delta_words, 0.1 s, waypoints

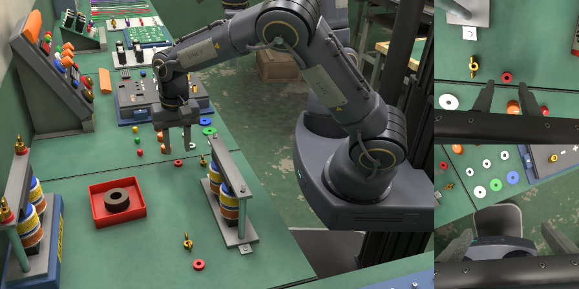R 44 370 1017, 0 100 0, 2 0 100, 110. L -100 549 829, 0 100 0, -96 0 -28, 38. Base. Camera 604, 0 55 84, 100 0 0

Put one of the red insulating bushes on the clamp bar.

R right 0 L left 1 down 34 tipaway 0 B500500500
